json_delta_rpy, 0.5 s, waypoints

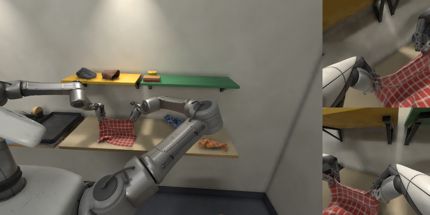R 689 -142 129, 6 57 -82, 99 5 11, 0, tips 18 45 134, 26 57 136, 7 59 136, -11 52 131. L 691 40 111, 10 -15 -98, -99 8 -11, 0, tips 18 -46 134, 27 -54 136, 4 -52 135, -11 -51 131. Base. Camera -193 -364 622, 91 4 -42, 5 -100 2

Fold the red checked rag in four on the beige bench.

{"right": {"position": {"x": 13.9, "y": -0.3, "z": -12.8}, "rotation": {"roll": 0.0, "pitch": 0.0, "yaw": 0.1}, "thumb": {"thumb_x": 1.0, "thumb_y": 14.8, "thumb_z": -6.0}, "index": {"index_x": -3.0, "index_y": -11.6, "index_z": -4.5}, "middle": {"middle_x": -0.5, "middle_y": -6.5, "middle_z": -3.0}, "ring": {"ring_x": 0.0, "ring_y": -0.1, "ring_z": 0.0}}, "left": {"position": {"x": 13.9, "y": 0.1, "z": -12.4}, "rotation": {"roll": 0.1, "pitch": 0.2, "yaw": -0.1}, "thumb": {"thumb_x": 4.0, "thumb_y": -34.5, "thumb_z": -18.6}, "index": {"index_x": -7.7, "index_y": 22.3, "index_z": -11.2}, "middle": {"middle_x": 1.7, "middle_y": 10.6, "middle_z": -6.0}, "ring": {"ring_x": 0.0, "ring_y": -0.2, "ring_z": 0.1}}, "base": {"forward": -0.1, "left": 0.0, "turn_left": 0.0}}
